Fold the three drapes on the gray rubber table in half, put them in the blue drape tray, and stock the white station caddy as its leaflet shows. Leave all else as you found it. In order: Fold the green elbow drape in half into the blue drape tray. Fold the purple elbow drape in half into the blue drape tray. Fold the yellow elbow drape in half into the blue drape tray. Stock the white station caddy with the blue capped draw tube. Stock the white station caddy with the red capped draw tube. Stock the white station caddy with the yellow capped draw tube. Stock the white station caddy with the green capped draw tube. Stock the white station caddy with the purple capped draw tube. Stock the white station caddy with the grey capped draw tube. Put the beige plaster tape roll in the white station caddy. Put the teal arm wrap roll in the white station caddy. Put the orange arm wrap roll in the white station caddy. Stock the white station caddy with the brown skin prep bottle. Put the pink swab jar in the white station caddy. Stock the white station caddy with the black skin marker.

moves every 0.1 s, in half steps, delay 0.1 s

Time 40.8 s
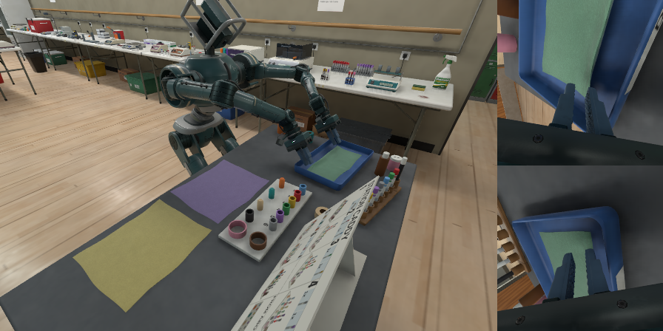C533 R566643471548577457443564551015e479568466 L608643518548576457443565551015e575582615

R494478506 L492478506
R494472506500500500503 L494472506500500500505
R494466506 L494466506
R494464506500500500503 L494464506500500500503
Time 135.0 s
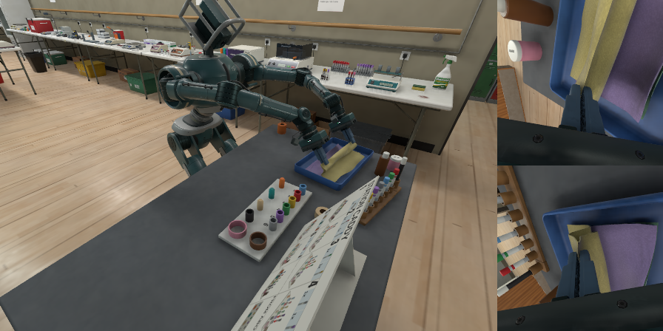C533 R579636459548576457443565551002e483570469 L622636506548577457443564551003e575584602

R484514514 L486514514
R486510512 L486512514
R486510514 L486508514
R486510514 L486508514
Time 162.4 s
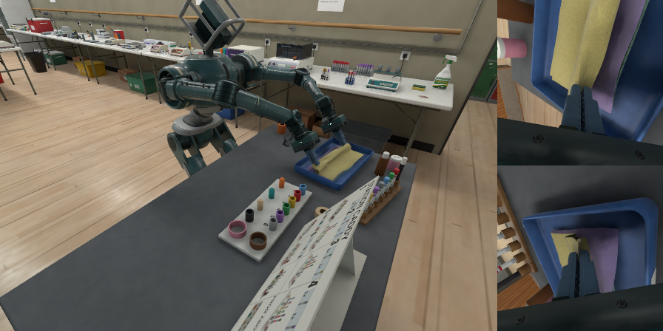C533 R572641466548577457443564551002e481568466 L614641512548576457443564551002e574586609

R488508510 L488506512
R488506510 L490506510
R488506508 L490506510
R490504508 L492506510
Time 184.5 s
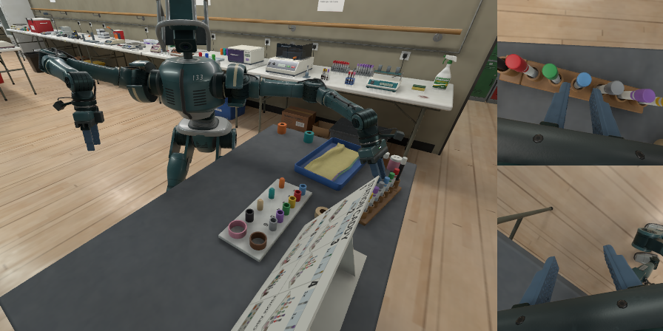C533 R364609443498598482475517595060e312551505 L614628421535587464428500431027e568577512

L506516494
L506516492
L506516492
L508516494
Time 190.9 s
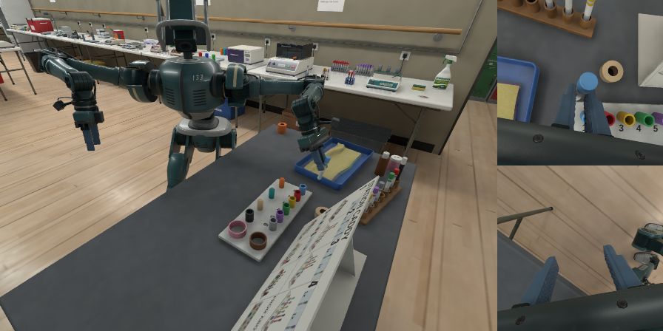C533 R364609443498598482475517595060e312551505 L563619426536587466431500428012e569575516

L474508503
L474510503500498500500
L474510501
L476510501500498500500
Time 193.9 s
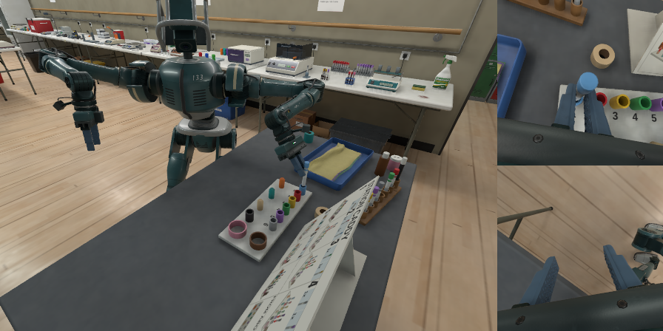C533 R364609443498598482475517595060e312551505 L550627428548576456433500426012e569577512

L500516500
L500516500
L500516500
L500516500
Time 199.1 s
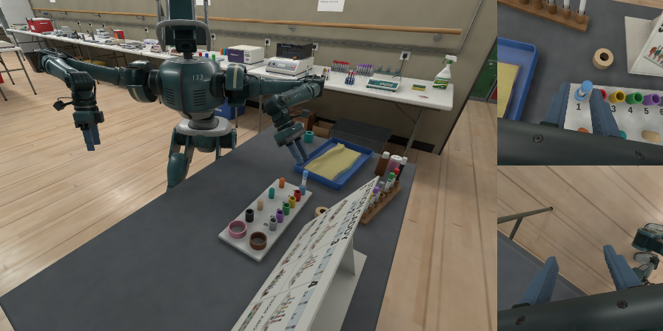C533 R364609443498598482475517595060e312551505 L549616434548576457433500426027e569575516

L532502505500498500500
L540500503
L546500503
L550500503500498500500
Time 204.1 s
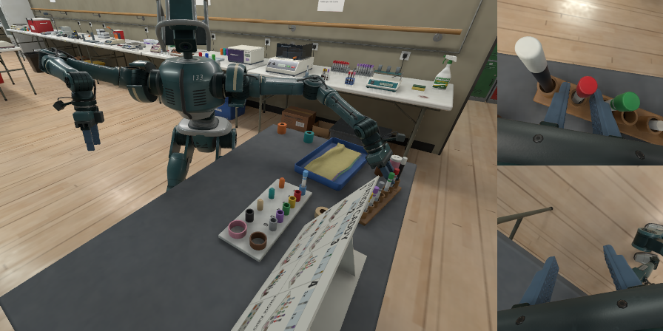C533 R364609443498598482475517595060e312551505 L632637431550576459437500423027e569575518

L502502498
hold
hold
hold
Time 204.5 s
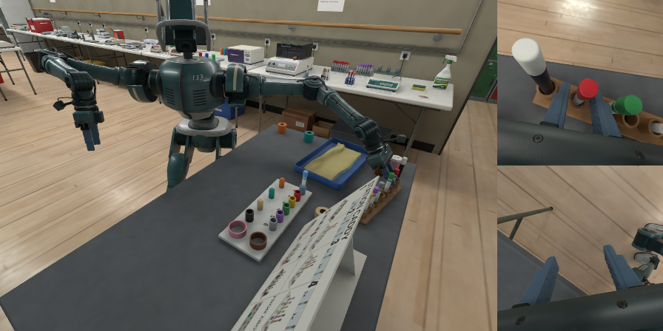C533 R364609443498598482475517595060e312551505 L633637431550576459437500423027e569576517

L500500500500500500497
hold
L500500500500500500497
hold
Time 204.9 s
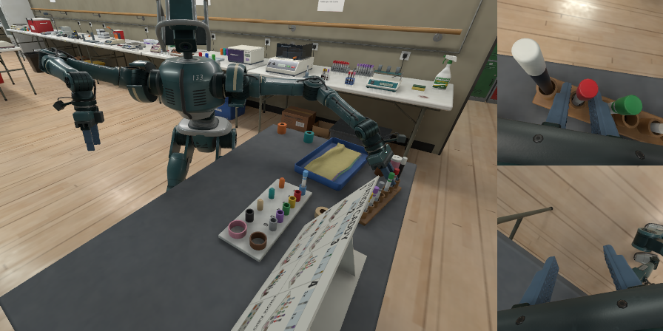C533 R364609443498598482475517595060e312551505 L633637431550576459437500423021e569576517

L500500500500500500497
hold
L500500500500500500497
hold
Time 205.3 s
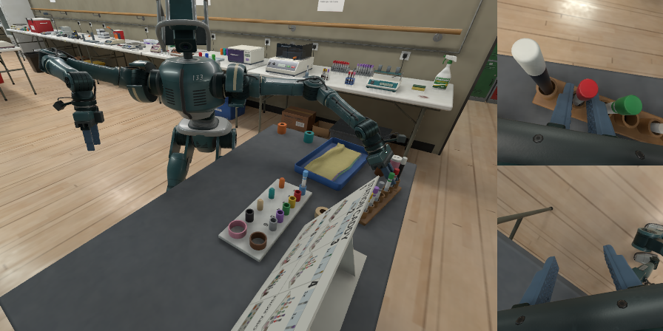C533 R364609443498598482475517595060e312551505 L633637431550576459437500423015e569576517

L500500500500500500497
hold
L500500500500500500497
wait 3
L500498500
L500494500
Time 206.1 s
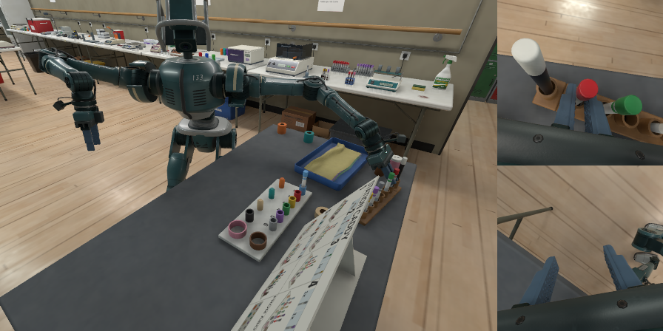C533 R364609443498598482475517595060e312551505 L633637431550576459437500423012e569576517

L500488500
L500486500
L500484502
L500480502
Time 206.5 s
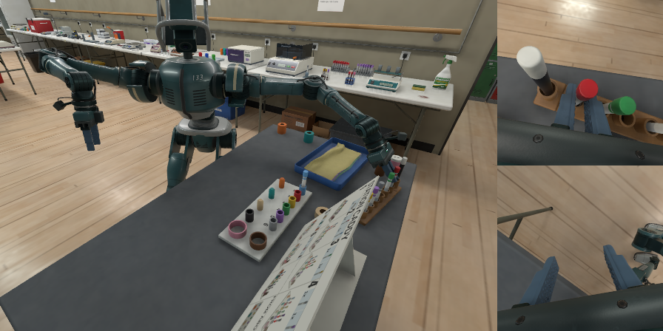C533 R364609443498598482475517595060e312551505 L633635431550576459437500423012e569575517

L500478500
L500478500
L500478500
L498478500
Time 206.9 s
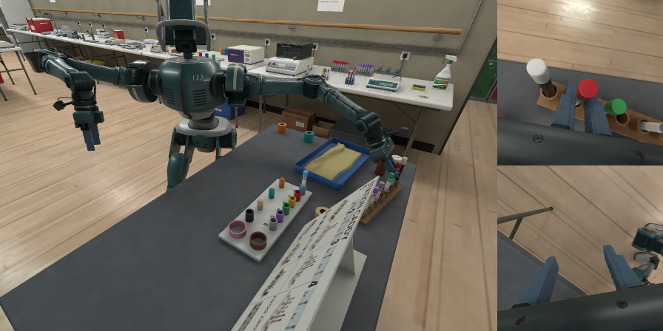C533 R364609443498598482475517595060e312551505 L633630431550576459437500423012e569574519

L494478504
L490476508
L484474514
L477474517
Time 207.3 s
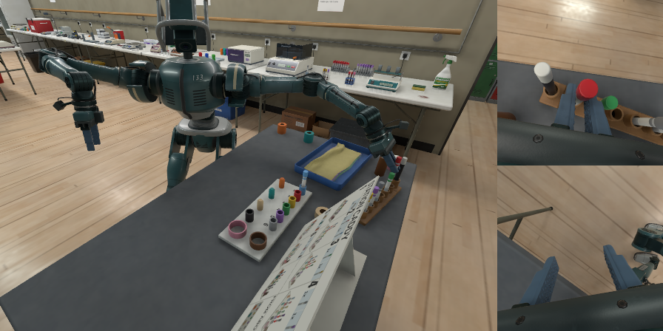C533 R364609443498598482475517595060e312551505 L631624432550576459437500423012e569573521

L473478519e501492530
L473484517500500502500
L472490513
L470494509
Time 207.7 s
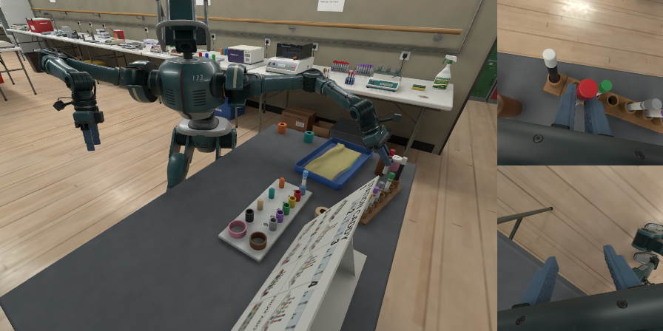C533 R364609443498598482475516595060e312551505 L626620436550576459437500423012e569571528

L462498501
L456498495
L450498489
L446498484
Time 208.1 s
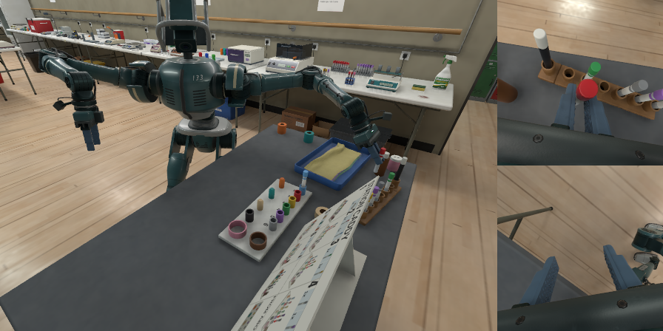C533 R364609443498598482475517595060e312551505 L617619436550576459437500423012e569569531

L441498480
L437498476
L433498472
L431500470502502500500
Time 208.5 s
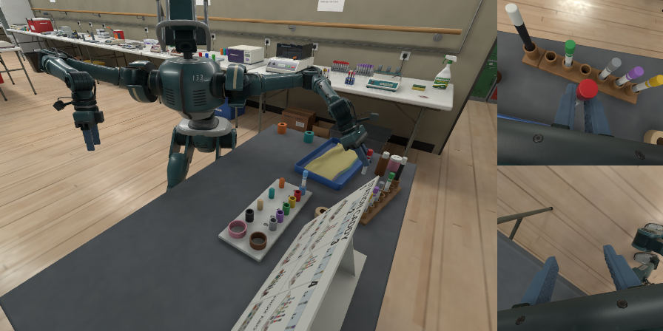C533 R364609443498598482475517595060e312551505 L603618432550576459437500423012e569569530

L429500468
L429500466
L429498466
L431498468
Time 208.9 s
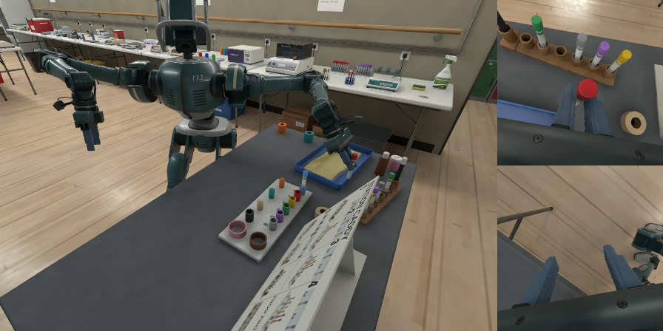C533 R364609443498598482475517595060e312551505 L587618425550577459436501423012e569572524

L433500470
L435500470
L437500472500502500500
L441500476
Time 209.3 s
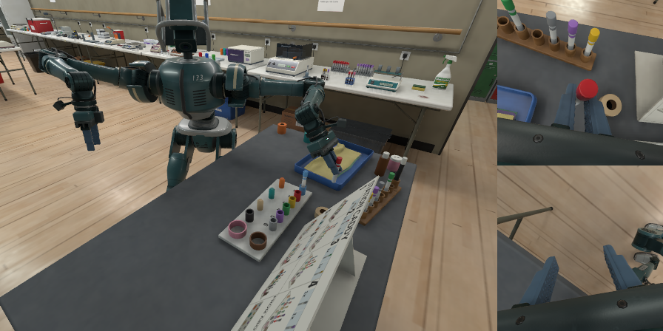C533 R364609443498598482475517595060e312551505 L572618418550576459436500423012e569576514

L449500480
L452500485
L458500491
L464500497
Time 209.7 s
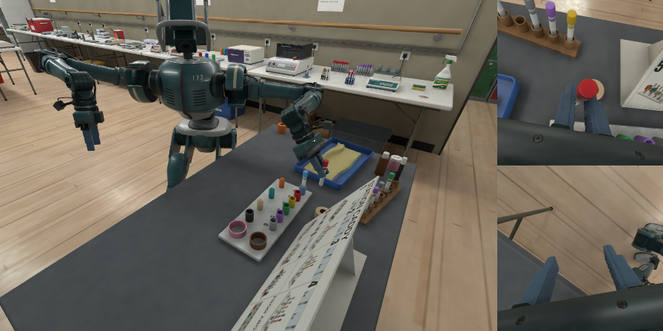C533 R364609443498598482475517595060e312551505 L561618415550576459436500423012e567580506

L470502501
L474506503
L476510507
L476512507
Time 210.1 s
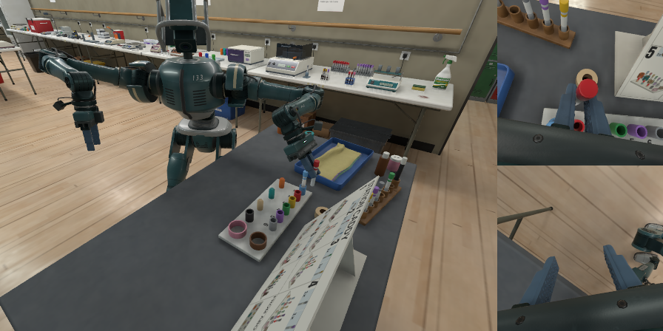C533 R364609443498598482475517595060e312551505 L554618415550576459436500423012e566582503

L476514507
L476518507e498496492
L478518507e498496494
L480514507e498504496
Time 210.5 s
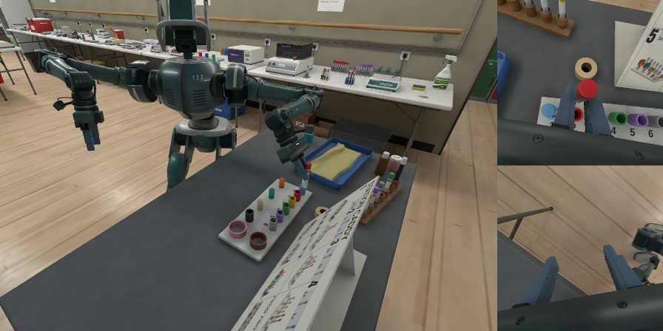C533 R364609443498598482475517595060e312551505 L549622417550576459436500423012e566582501

L484516508
L486514506
L490510504
L494506502
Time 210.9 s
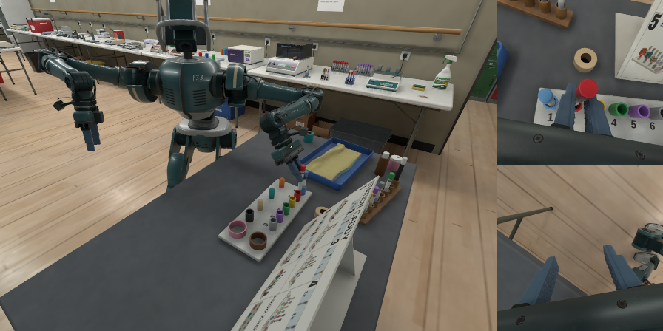C533 R364609443498598482475517595060e312551505 L546625418550576459436500424012e565583500

hold
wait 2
L500502500
L498504500
L498508500
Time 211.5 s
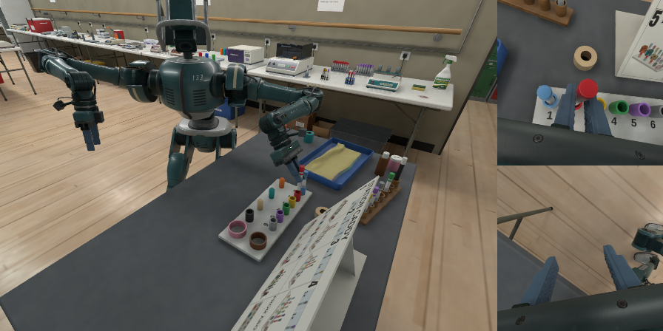C533 R364609443498598482475517595060e312551505 L545625418549576459436500424012e565583500

L500510498
L500510498
L500512500
L500514502
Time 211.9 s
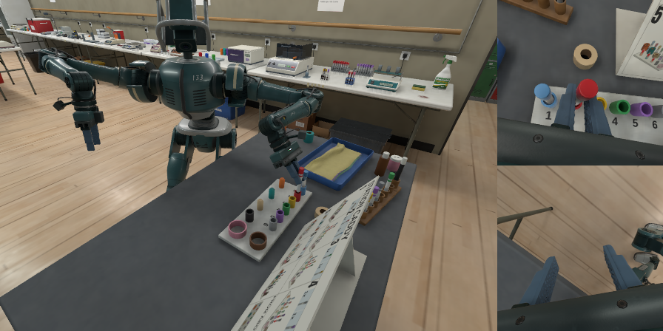C533 R364609443498598482475517595060e312551505 L545627418549576459436500424012e565584500

L500516500
L500516500
L500516500
L500514500
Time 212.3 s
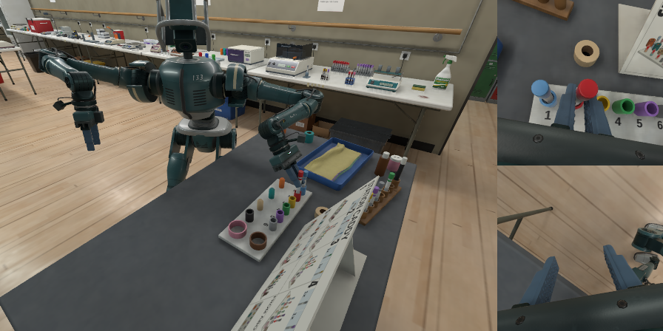C533 R364609443498598482475517595060e312551505 L545631418549576459436500424012e565584500

L500512500
L500510500
L500510500
L500510500
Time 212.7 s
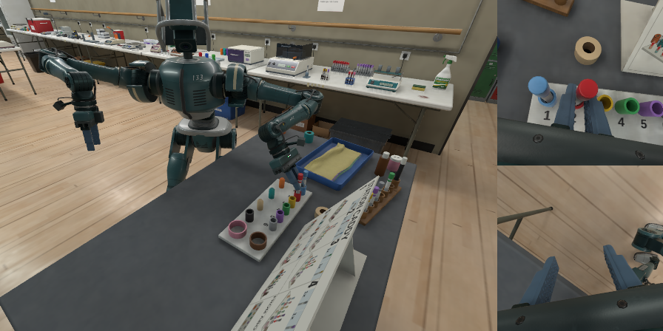C533 R364609443498598482475517595060e312551505 L545634418549576459436500423012e565585500

L500508500
L500506500
L500506500
hold
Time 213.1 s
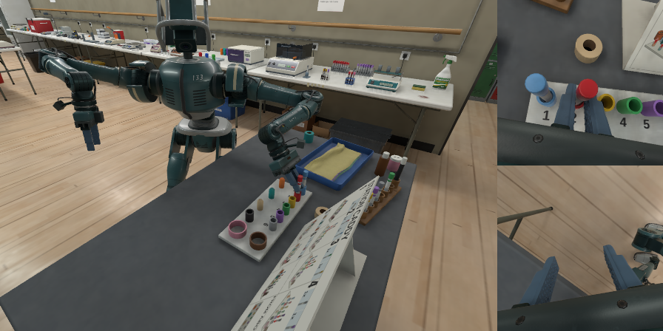C533 R364609443498598482475517595060e312551505 L545636418549576459436500424012e565585500

L500502500
hold
hold
hold
L500500500500500500515
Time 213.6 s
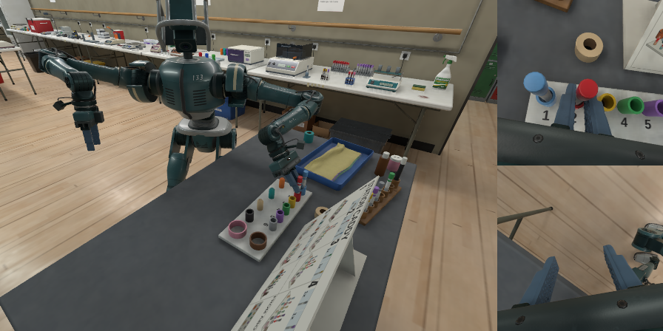C533 R364609443498598482475517595060e312551505 L545636418549576459436500424012e565586500

L500498500
hold
hold
hold
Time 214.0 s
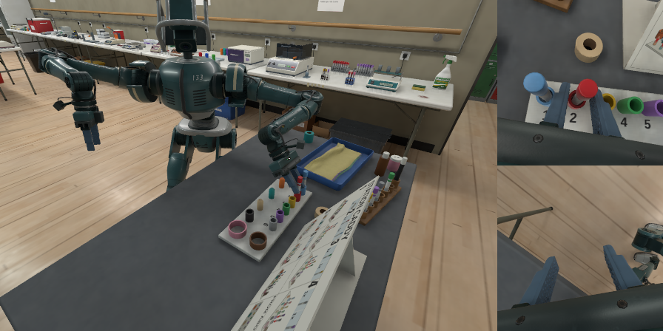C533 R364609443498598482475517595060e312551505 L545636418549576459436500424027e565586500

hold
hold
hold
L500498502
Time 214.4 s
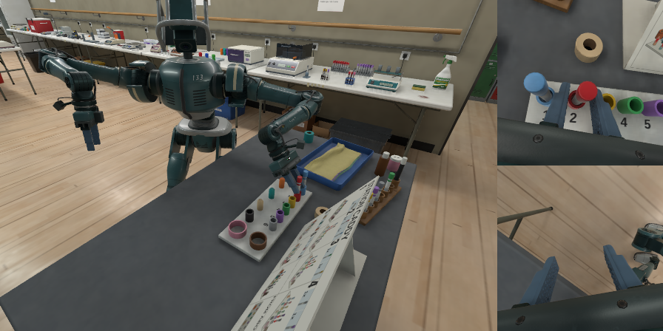C533 R364609443498598482475517595060e312551505 L545636418549576459436500424027e565586500

L498494504
L494488506
L490482508
L488480508
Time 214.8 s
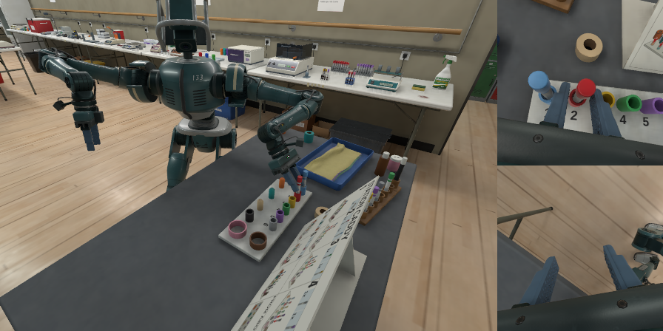C533 R364609443498598482475517595060e312551505 L544634419549576459436500424027e565585500

L488480510
L490482508
L494484506
L496490504
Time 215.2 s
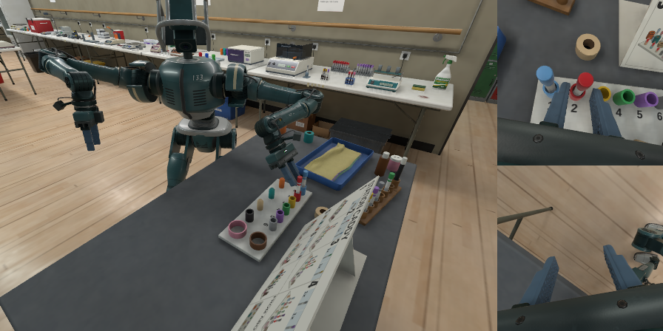C533 R364609443498598482475517595060e312551505 L542630421549576459436500424027e565584500

hold
hold
hold
L500494500
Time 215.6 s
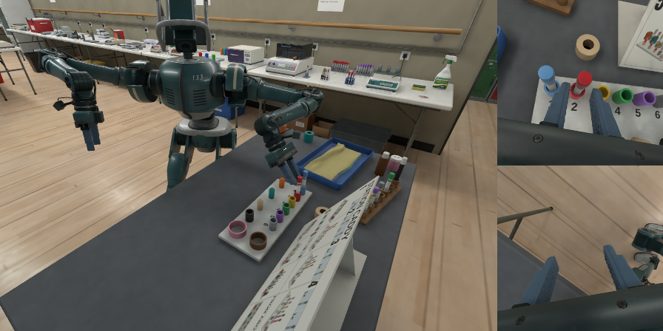C533 R364609443498598482475517595060e312551505 L541629422549576459436500424027e565584500

L500486500
L500474500
L502466500
L504464498
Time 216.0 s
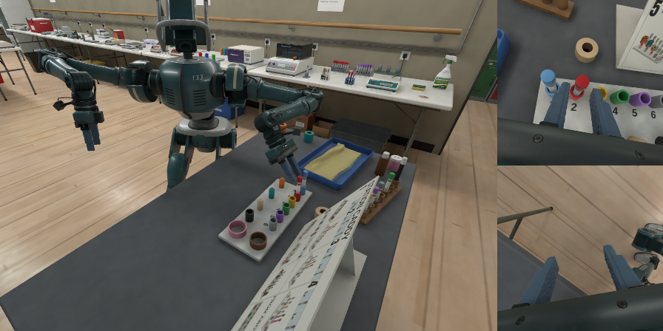C533 R364609443498598482475517595060e312551505 L541626422549576459436500424027e565584500

L504466500
L504472500
L506480500
L510490498
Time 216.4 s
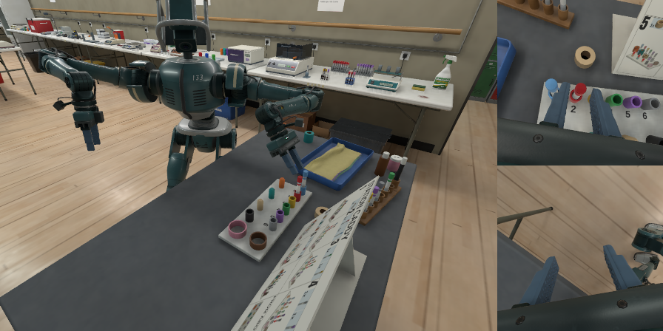C533 R364609443498598482475517595060e312551505 L542618422549576459435500424027e565582500

L516498496500502500500
L522500493500504500500
L530500489500504500500
L536500485500506500500
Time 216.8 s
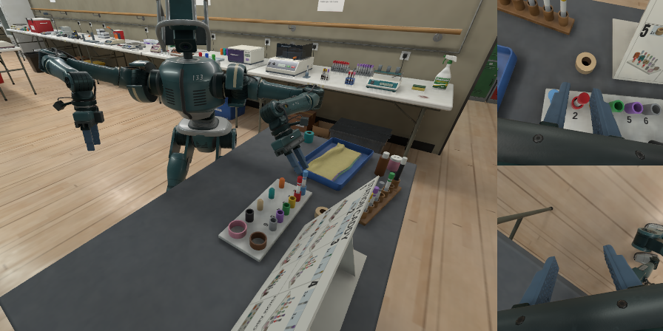C533 R364609443498598482475517595060e312551505 L546617421549576458434500424027e566581502

L542500485500508500500
L547500483500508500500
L551500481500508500500
L551500481500508500500
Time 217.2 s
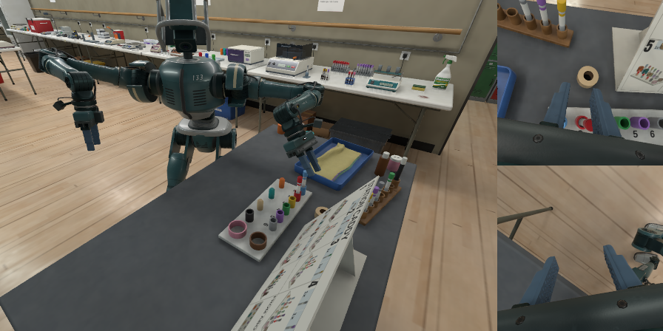C533 R364609443498598482475517595060e312551505 L556617417546577455430501429027e567579507

L551498481498506500500
L549498481498506500500
L547500483500506500500
L542500485
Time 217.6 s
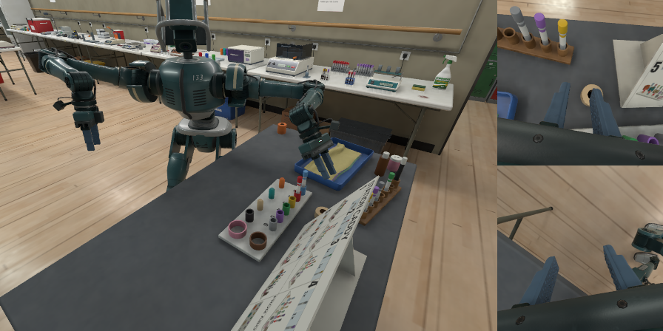C533 R364609443498598482475517595060e312551505 L567617412544577453426500432027e568578509

L538500487500502500500
L534502487
L532506489
L532512489
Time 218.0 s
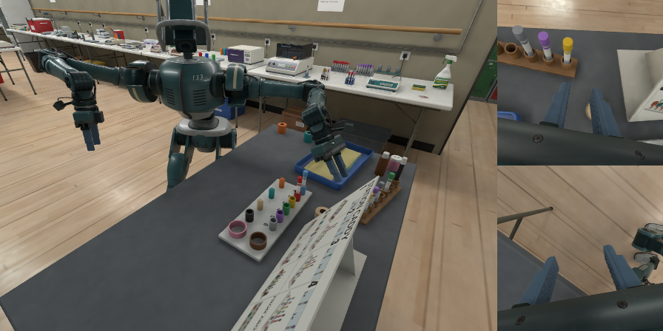C533 R364609443498598482475517595060e312551505 L575617410543577452425500433027e568578509

L534516489
L532518489
L530522489
L528522489
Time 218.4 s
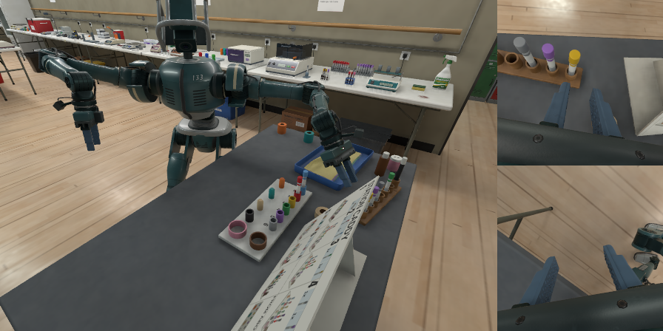C533 R364609443498598482475517595060e312551505 L583621407543577452425500433027e568579508

L528522491
L524520493
L518518495
L512512496
